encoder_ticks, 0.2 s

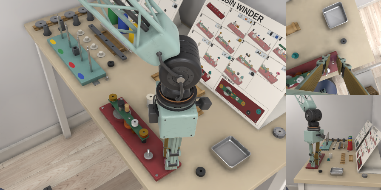R joints 36 43 97 0 40 -6, 691 -475 859, 0 0 -100, -50 -87 0, 29. Torso joints 57. Camera 358 -846 1602, 39 59 -71, 83 -56 -1
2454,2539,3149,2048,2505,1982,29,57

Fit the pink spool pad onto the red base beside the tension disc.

2454,2540,3149,2048,2504,1982,44,57
